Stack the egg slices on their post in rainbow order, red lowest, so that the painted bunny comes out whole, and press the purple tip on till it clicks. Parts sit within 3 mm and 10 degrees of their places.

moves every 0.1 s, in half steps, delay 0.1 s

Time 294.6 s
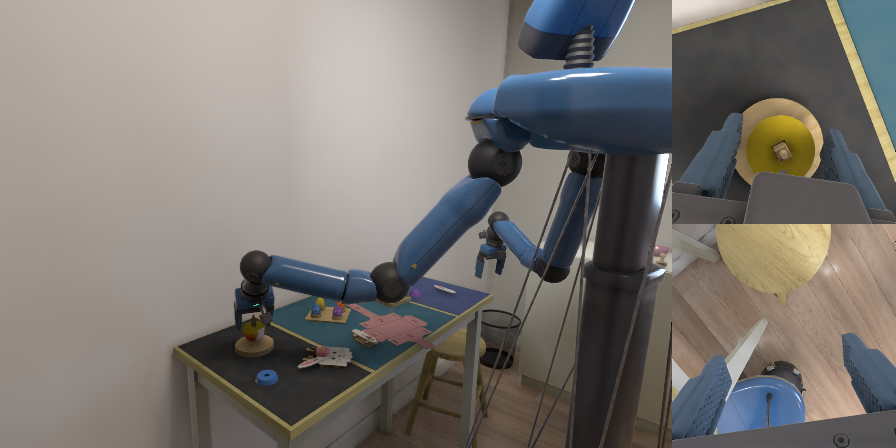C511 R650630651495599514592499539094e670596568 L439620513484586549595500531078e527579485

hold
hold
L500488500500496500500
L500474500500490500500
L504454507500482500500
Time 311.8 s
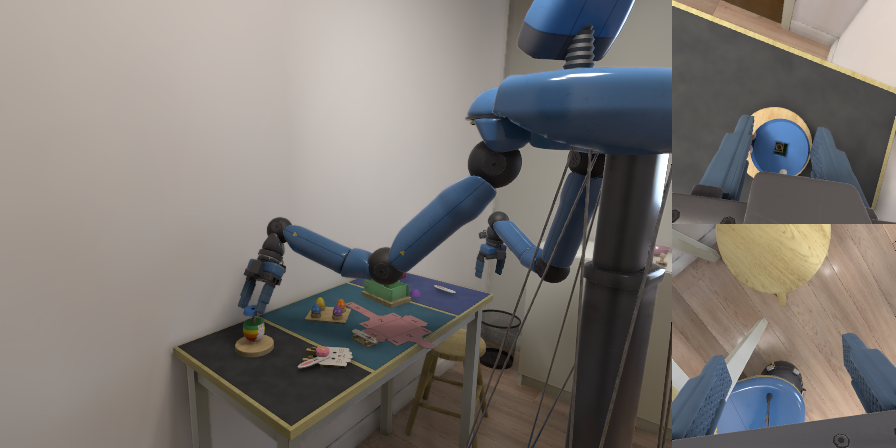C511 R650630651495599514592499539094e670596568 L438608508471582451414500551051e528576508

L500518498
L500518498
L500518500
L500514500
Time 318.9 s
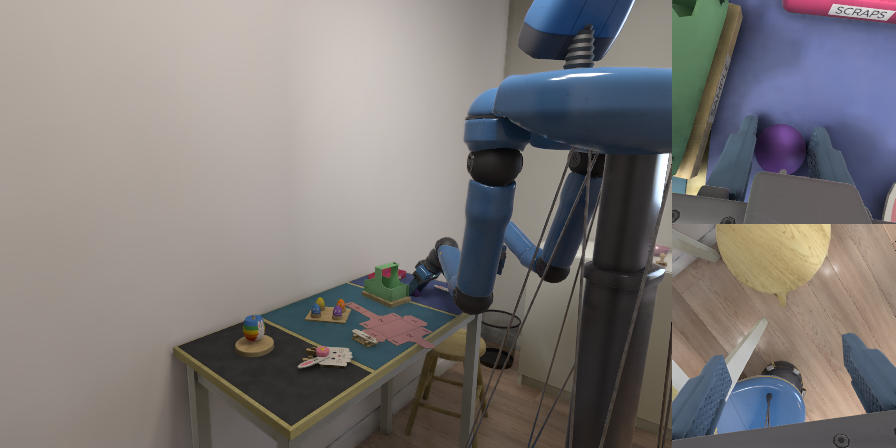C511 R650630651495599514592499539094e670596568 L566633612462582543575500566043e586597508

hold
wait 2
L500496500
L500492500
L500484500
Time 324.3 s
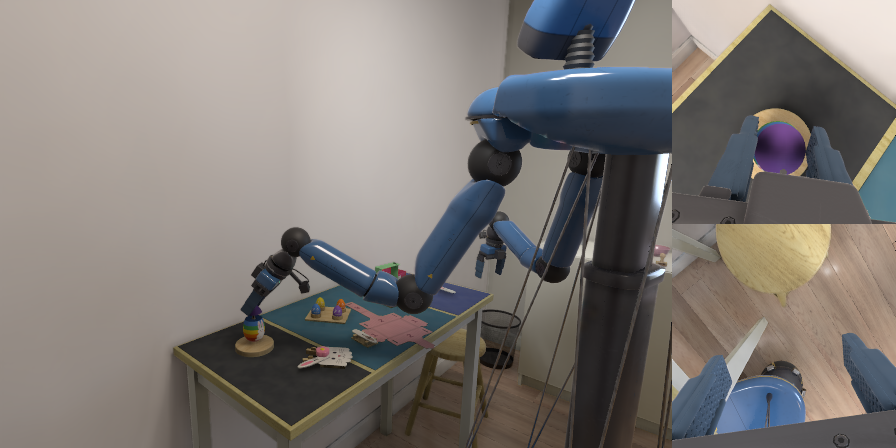C511 R650630651495599514592499539094e670596568 L437608511444582512522500598043e543589492

L500502500
L500506500
L500510500499500498500
L500510500
L500508500
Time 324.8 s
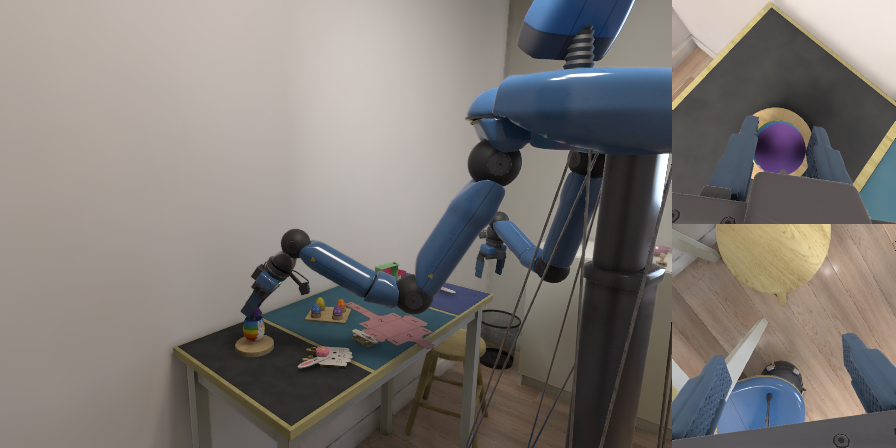C511 R650630651495599514592499539094e670596568 L437609511445582512522501598043e543589492

L500508500
L500506500
hold
hold
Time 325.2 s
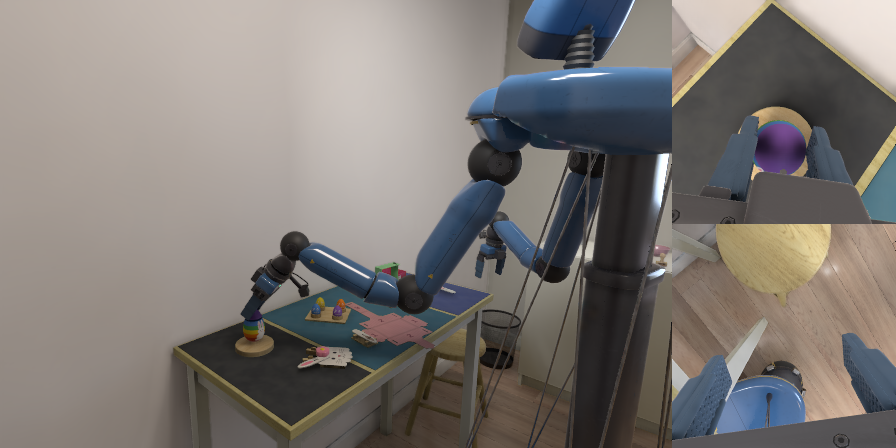C511 R650630651495599514592499539094e670596568 L437611511445582512522501598043e543590492

L500500500
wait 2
L500504500500500500493
L500510500
L498514500
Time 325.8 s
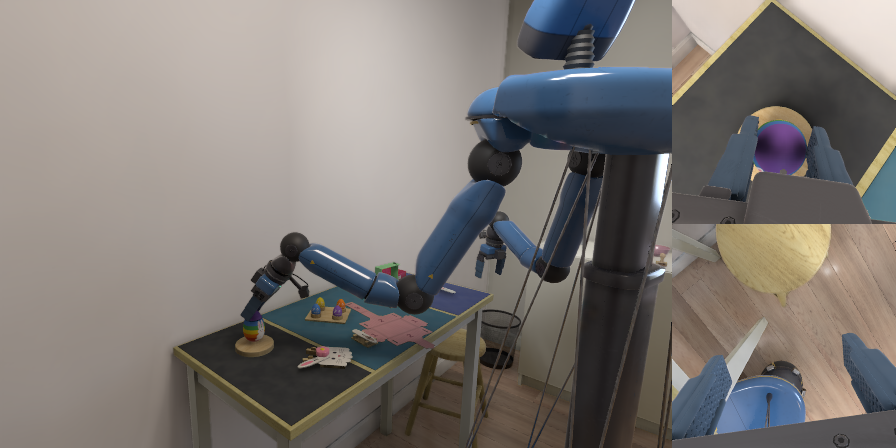C511 R650630651495599514592499539094e670596568 L437612511444582512522501598043e544590492

L498518501500500500504
L498522501
L496524501
L496526501
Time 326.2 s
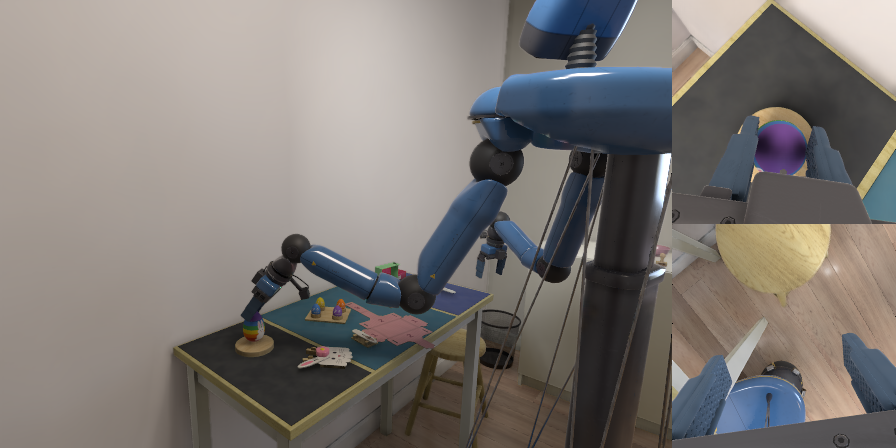C511 R651630651495599514592500539094e670596568 L437612511443581512522501598043e544590492

L496524501
L498518501
L500510500
L500502500
L502496500
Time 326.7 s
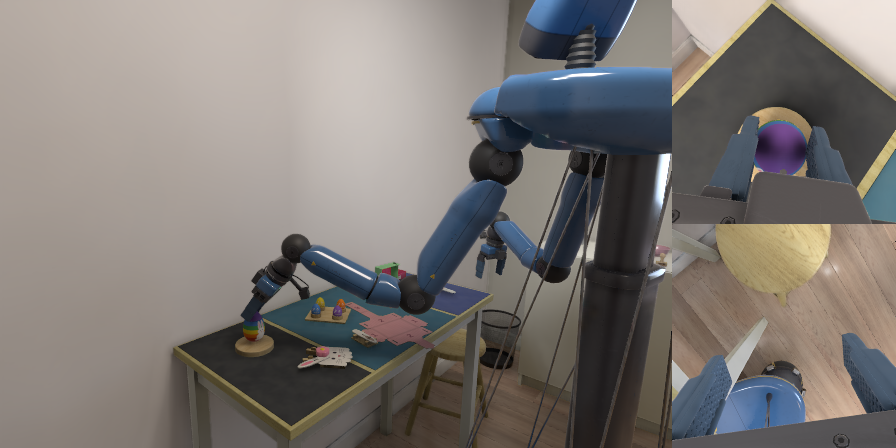C511 R650631651495599514592499539094e670597568 L437612511444582512522501598043e544590492

hold
L500496500
hold
L500500500
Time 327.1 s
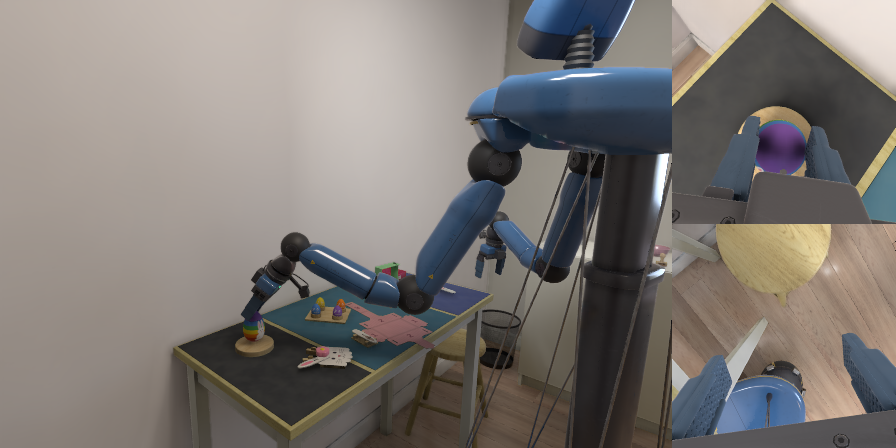C511 R650630651495599514592499539094e670596568 L437611511444582512522501598040e544590492

hold
L500502500
L500504500500500500520
hold
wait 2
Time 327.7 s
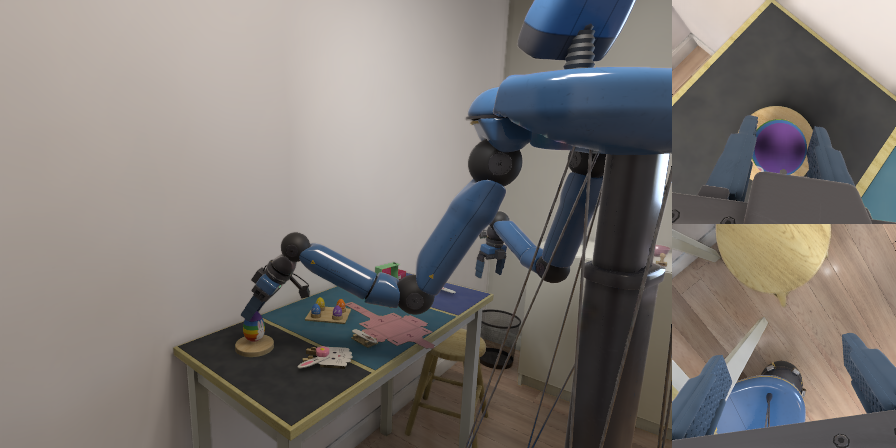C511 R650630651495599514592499539094e670596568 L437612511444582512522501598059e544590492

L500500500
hold
L502498499500500500520
L507494497
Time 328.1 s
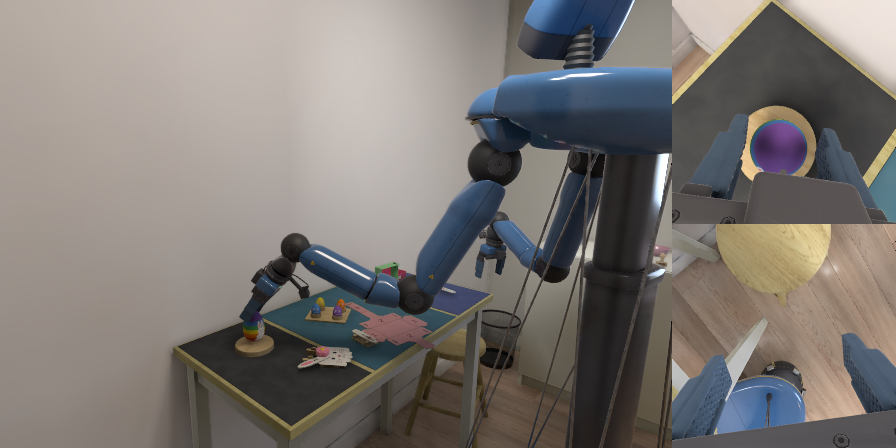C511 R650630651495599514592499539094e670596568 L437612511444582512522501598074e544590492

L513488497
L528482494
L543478490
L552478487502500499500
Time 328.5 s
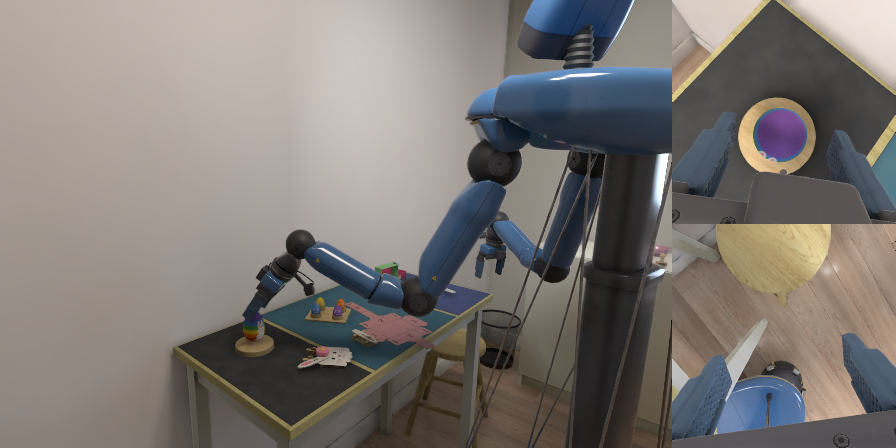C511 R650630651495599514592499539094e670596568 L443608510444582512522501598080e548592491

L550480489
L537488492
L522496495
L511498498
